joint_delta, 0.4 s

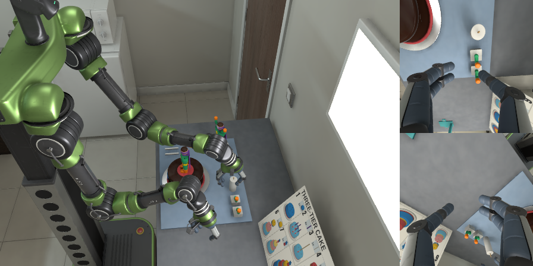R joints 10 3 115 -21 -84 -150, 506 -332 173, 0 1 -100, -72 69 0, 45, tips 0 -32 146, 12 31 146, -12 31 146. L joints -33 33 70 -16 -67 -156, 637 -105 162, -1 1 -100, 99 -17 -2, 44, tips 0 31 146, 12 -29 147, -12 -30 147. Torso joints 779. Base. Camera 435 -959 1370, 6 69 -72, 100 -9 0

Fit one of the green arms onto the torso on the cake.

R500500501500499500499t500500500i500500500m500500500 L503570301519647479501t500499500i500500500m500500500 B500500500
